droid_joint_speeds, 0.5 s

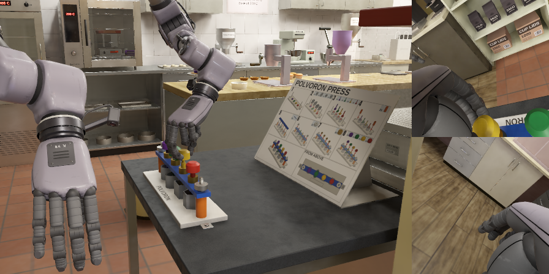R joints 39 -20 31 147 38 -152, 620 59 124, 0 0 -100, 100 0 0, 96, tips 15 -12 123, 26 105 124, 5 106 125, -16 106 122, -40 102 103. L joints -24 33 111 62 -64 -63, 285 315 123, -1 0 -100, -42 91 1, 24, tips 15 -25 124, 22 -65 125, 5 -64 125, -12 -43 56, -28 -39 52. Torso joints 725. Base. Camera 1144 37 397, -90 35 -25, 37 93 0

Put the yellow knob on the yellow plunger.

[0.00, 0.00, 0.00, 0.00, 0.00, 0.00, 0.00, 0.000, 0.000, 0.000, 0.000, 0.000, 0.000, 0.000, 0.000, 0.000, 0.000, 0.000, 0.000, 0.000, 0.000, 0.000, 0.02, -0.05, -0.06, -0.01, 0.00, -0.06, 0.90, 0.000, 0.000, 0.000, 0.000, 0.000, 0.000, 0.000, 0.000, 0.000, 0.000, 0.000, 0.000, 0.000, 0.000, 0.000, 0.000, 0.000, 0.000, 0.000]
